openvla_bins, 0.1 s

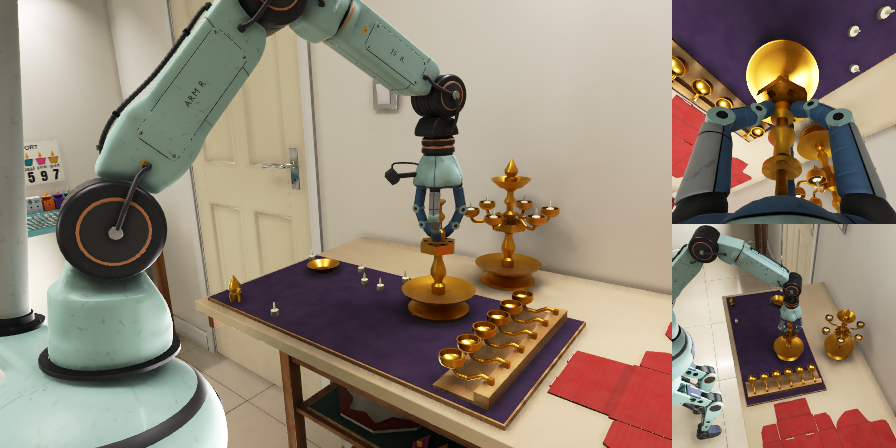R 197 14 879, 6 96 26, 35 -26 90, 19, tips 0 -20 145, 14 8 145, -12 11 145. Base. Camera 418, -6 -97 -25

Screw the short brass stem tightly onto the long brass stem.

128 128 128 131 172 140 7 128 128 128 127 129 129 127 127 128 128 128 128
